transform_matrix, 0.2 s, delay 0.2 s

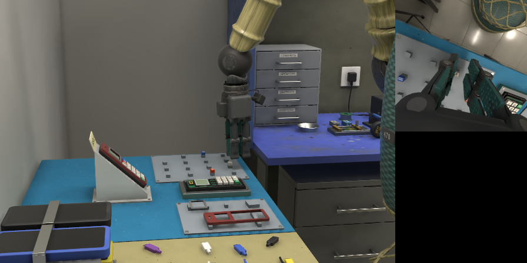R 501 -209 49, -5 0 -100, -13 99 1, 21. Camera 753 1124 440, -11 -96 -25, -99 11 0
matrix: -0.990 -0.133 -0.051 0.501 -0.133 0.991 0.000 -0.209 0.051 0.007 -0.999 0.049; gripper: 0.021

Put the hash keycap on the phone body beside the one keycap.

matrix: -0.997 -0.060 -0.050 0.500 -0.060 0.998 0.003 -0.209 0.049 0.006 -0.999 0.046
